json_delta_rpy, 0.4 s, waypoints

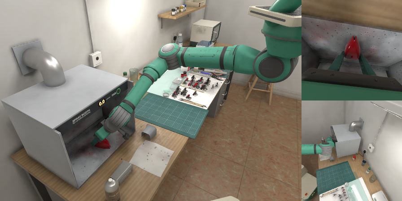R 294 681 35, 43 43 -80, -71 71 0, 58. Camera -475 598 770, 80 -20 -56, -24 -97 1

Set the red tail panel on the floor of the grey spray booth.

{"arm": {"position": {"x": 0.2, "y": -1.0, "z": 0.4}, "grip": 0.60}}
